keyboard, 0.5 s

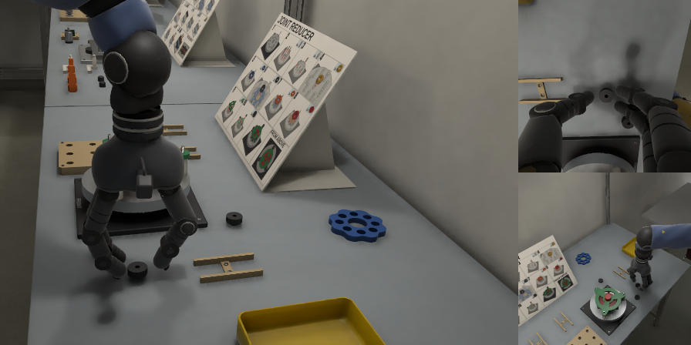R -128 418 628, 0 100 1, -98 0 -22, 35, tips 0 -30 177, 15 28 178, -15 28 178. Base. Camera 450, 3 41 91, 100 -8 0

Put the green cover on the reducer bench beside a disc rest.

> a11 r82 w43 e15
